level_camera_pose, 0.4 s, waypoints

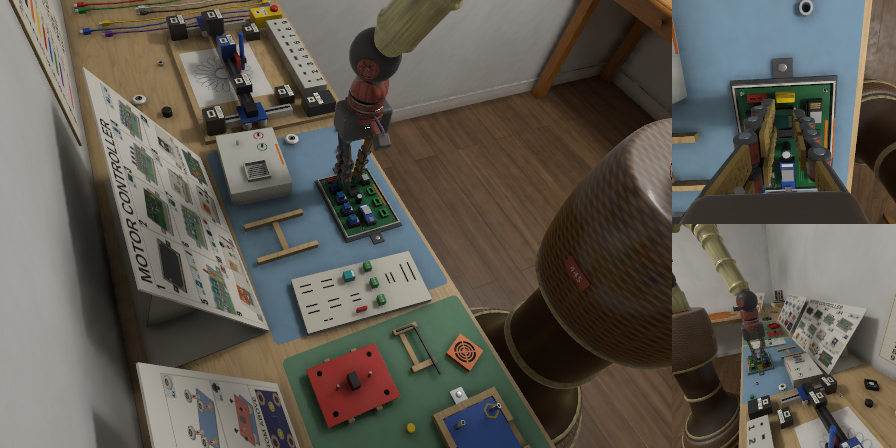R 103 708 637, -1 100 0, 92 1 39, 18. Base. Camera 755, 8 81 58, 99 -10 0
R526677409499600500592501539018 B500500500

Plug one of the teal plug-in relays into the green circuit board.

R526680409500600500592500539010
